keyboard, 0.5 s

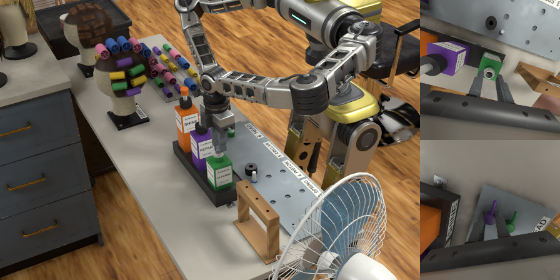R -53 1172 1726, 0 100 1, 51 -1 86, 23. L -42 1018 1452, 0 100 0, 51 0 -86, 28. Base. Camera 1979, -4 57 82, 100 7 0

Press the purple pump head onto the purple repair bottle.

R> a4 r109 s14 x23 L> d55 f30 w20 q49 x3
